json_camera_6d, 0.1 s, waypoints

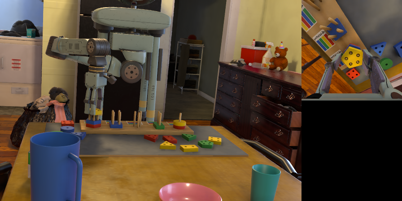R -225 32 1501, -8 98 20, -39 15 -91, 57. Base. Camera 451, 8 -98 -20
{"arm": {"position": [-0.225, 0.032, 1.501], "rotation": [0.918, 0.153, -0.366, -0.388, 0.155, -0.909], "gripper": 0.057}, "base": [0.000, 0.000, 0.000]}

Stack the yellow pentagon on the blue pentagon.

{"arm": {"position": [-0.227, 0.053, 1.505], "rotation": [0.917, 0.153, -0.370, -0.391, 0.153, -0.907], "gripper": 0.049}, "base": [0.001, 0.000, 0.000]}
